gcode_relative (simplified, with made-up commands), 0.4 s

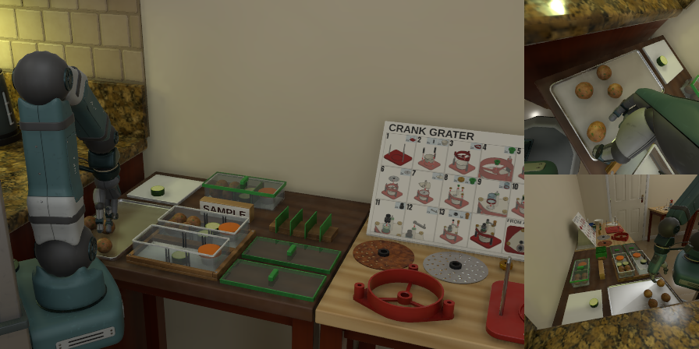R 199 262 67, -25 -37 -90, 49 75 -44, 32, tips 15 14 124, 15 79 126, 6 44 74. Base. Camera -136 -1217 797, 43 82 -38, 89 -46 -1

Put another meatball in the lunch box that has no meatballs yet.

G91 G1 X-4.6 Y-2.4 Z-18.4 A0.0 B0.0 C0.0 S32.1
